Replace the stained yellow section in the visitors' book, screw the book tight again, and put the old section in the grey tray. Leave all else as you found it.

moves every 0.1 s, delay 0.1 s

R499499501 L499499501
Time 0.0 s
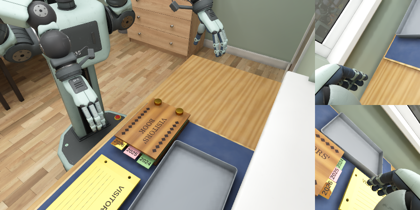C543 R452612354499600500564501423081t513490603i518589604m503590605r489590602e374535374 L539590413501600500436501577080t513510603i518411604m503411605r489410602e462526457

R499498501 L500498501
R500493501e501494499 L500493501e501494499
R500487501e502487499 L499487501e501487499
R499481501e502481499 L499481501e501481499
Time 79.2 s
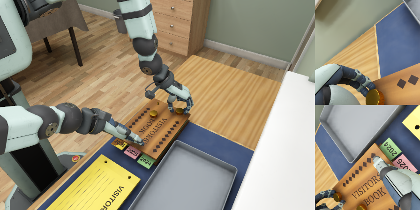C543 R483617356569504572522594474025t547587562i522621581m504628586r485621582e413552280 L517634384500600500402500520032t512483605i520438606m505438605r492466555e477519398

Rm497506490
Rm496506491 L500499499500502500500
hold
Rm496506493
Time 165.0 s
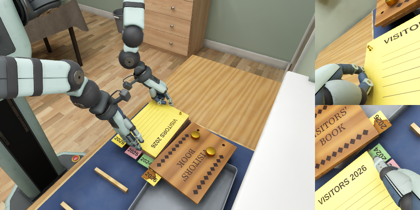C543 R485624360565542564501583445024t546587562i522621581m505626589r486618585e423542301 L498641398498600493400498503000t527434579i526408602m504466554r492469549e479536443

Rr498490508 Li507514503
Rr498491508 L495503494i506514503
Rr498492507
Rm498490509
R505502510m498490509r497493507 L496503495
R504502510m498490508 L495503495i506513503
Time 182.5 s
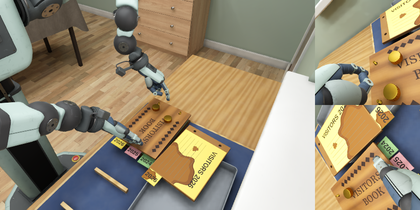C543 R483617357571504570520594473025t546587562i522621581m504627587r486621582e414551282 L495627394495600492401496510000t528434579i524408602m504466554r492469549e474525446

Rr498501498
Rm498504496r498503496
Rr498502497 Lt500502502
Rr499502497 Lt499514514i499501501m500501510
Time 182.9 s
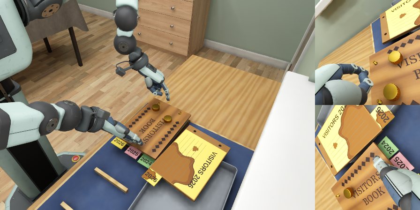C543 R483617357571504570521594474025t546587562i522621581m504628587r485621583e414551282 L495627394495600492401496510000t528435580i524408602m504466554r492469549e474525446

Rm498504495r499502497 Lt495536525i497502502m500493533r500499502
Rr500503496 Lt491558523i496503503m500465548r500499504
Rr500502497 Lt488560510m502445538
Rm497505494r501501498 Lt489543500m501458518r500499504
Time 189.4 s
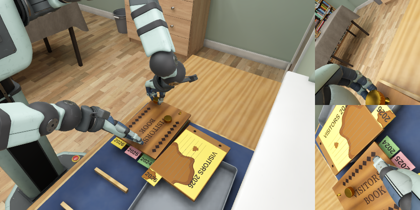C543 R483617357571504570521594474025t546587562i522621581m504629586r486619585e414551282 L499632395500600500556500417019t512476604i520443605m505445605r491464547e482533396

Rm497507489 L502501501
Rm497506491 L501501500
Rm496508489 L500501500
Rm496507490 L499501501
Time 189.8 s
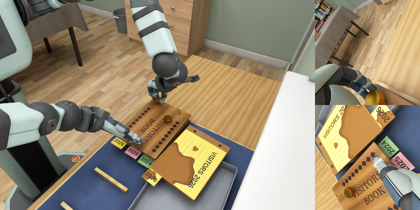C543 R483617357571504570521594474025t546587562i522621581m504629586r486619585e414551282 L500633396500600500556500417019t512476604i520443605m505445605r491464547e482534395

hold
Rm496507490 L498500500
hold
Rm496508489r500502497 L498500499
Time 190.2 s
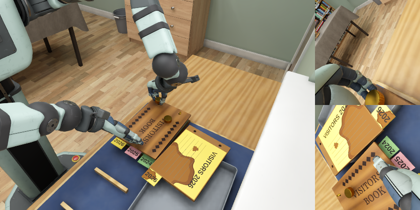C543 R483617357571504570521594474025t546587562i522621581m504629585r486620585e414551282 L500633396500600500556500417019t513476604i520444605m505445605r491464547e482534396

Rm496507490r500500499
Rm496506491 L499501499
Rm496506492r499503496 L499501500
Rm496508490 L499501501
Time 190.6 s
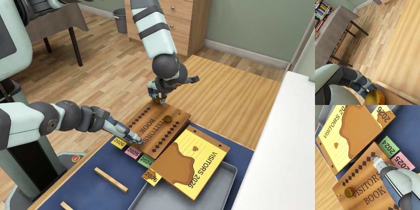C543 R483617357571504570521594474025t546587562i522621581m504629585r486618586e414551282 L500634396500600500556500417019t513476604i520443605m505445605r491464547e482535395

L499501501
Rm496507491 L498501500
L498501500
Lm501504499
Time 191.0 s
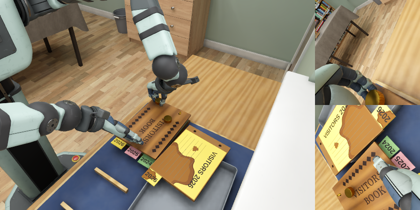C543 R483616357571504570521594474025t546587562i522621581m504629586r485619585e414551282 L499635396500600500556500417019t513476604i520444605m505446604r491464547e482535395

Rm496507489r500502497
hold
Rm496507490
L499500501500504500500
L499501501500511500500
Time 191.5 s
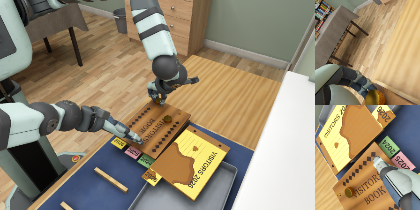C543 R483616357571503570521594474025t546587562i522621581m504629586r485619585e414551282 L499634396500600500556500417019t513476604i520444605m506445605r491464547e482535395

Rm496508488 L499501501500528500500
Rm496507489 L499501502500545500500
L498501502500554500500
L498501502499556500500
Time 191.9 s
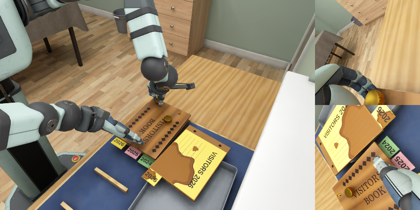C543 R483616357571503570521594474025t546587562i522621581m504629586r485619585e414551282 L499635396500600501511500401019t513477604i520444605m506446605r491464547e479529390

L499502503499556500500
L499502503500556500500e496489501
Rm497507488 L499502502500556500500
Rm496507489 L499502502499554500500
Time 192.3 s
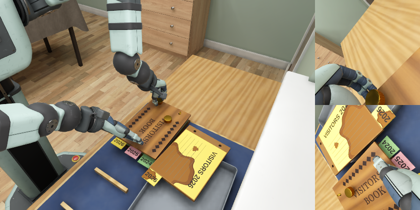C543 R483617357571503570522594474025t546587562i522621581m504629586r485619585e414551282 L499635396501600500435501424019t514476604i520444605m506446605r491464547e477523390

Rm496507488 L499502502499548500500
Rm496507489 L499502502500543500500e503491522
Rm497507487 L499503502500539501500e500489518
Rm497506488 L499503501500535501500e500492516
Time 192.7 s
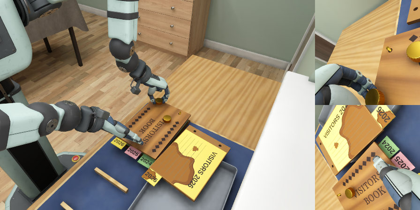C543 R483616357571503570521594474025t546587562i522621581m504629586r485619585e414551282 L500635397500600500401500483018t514476604i520443605m506446605r491464547e477519399

Rm497507487 L499502501499532500500e502497522
Rm496507486 L500502501499531500500t499485496i498511498
Rm496509484 L500501501499525500500
Rm496507490
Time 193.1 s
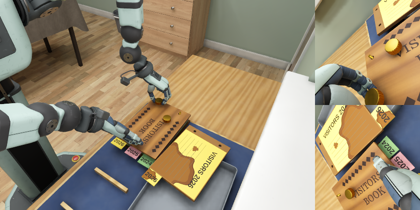C543 R483617357571503570521594474025t546587562i522621581m504628583r485619585e414551282 L500635397500600500404500529018t513475604i520443605m506446605r491464547e478518411

L499501500500504500500
Rm496506493
Rm496506494
L500502501
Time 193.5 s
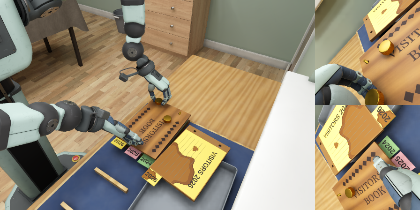C543 R483617357571503570521594474025t546587562i522621581m503629582r485620585e414551282 L500635397500600500406500535018t512475604i520444606m506445605r491464547e478518412

Rm497506493 L499501501500499500500t501492498i499505499m500502499
Rm497506493 L499500501t501500500i500499500m500500501
L499500500501493500500t500501500m500499500
Rm497506494r500499500 L498500500501481501500e497497474
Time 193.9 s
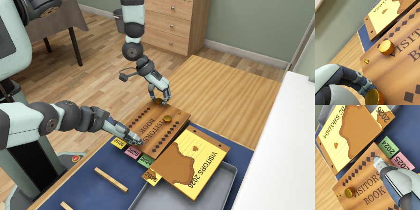C543 R483617357571504570521594474025t546587562i522621581m504629584r485620585e414551282 L500635397500600500406500534021t513476604i520442606m506444606r491464547e478518410

L497499499500473501500t500501500i500500499m500499499
L497498499500471500500t500501500i500499500m500499500
Rm497506492r500504495 L498498499501468500500t500505500i500496500m500496500
Rm497506492 L499497500501465499500t500505500i500496500m500496500r500501504
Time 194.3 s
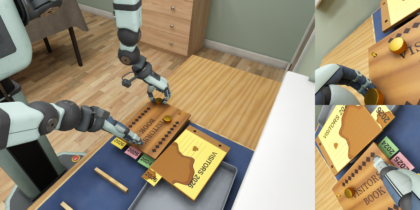C543 R483617357571504570521594473025t546587562i522621581m504629585r486617588e414551282 L499635396499600499400499496024t512478604i520440606m506441606r491464547e475518392

L499497500501463499500m499497499
L500498500501457499500t500502500i500499500r500501504
L500499499501449500500i500501500m499500500r501501505
Rm496506493 L500499498500445500500m500501500
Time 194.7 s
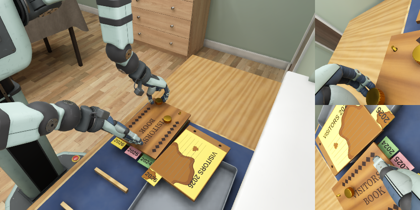C543 R483617357571504570521594473025t546587562i522621581m504629585r486619586e414551282 L499634396500600500419500441032t512482604i520437605m505438605r491465551e471520380

L500499498500443500500r500500503
Rm496505493 L500499499501443500500t501501500i500501500
Rm496506492 L500499500501443500500r500500501
L500499500501443500500
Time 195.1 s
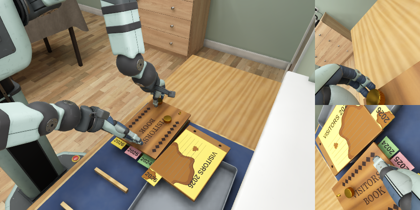C543 R483617357571504570521594473025t546587562i522621581m504629586r486619586e414551282 L499633395501600500491500400032t512483604i520438605m505438605r491466555e474525383

Rm496506492 L500500500500444501500
L500500500500459501500
Rm497505493 L500499500500481501500
hold
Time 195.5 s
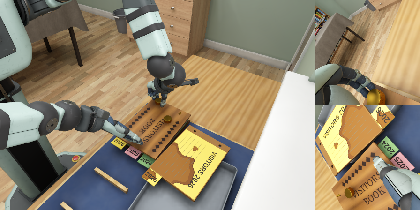C543 R483616357571504570521594473025t546587562i522621581m504629586r486619585e414551282 L500634395500600500556500417032t513483604i520438605m505438605r492466555e479531389

hold
Rm496506491 Li500501500m500499500
L499500501t500497500i500505500m500503500
Lt500495500i500506500m500504500
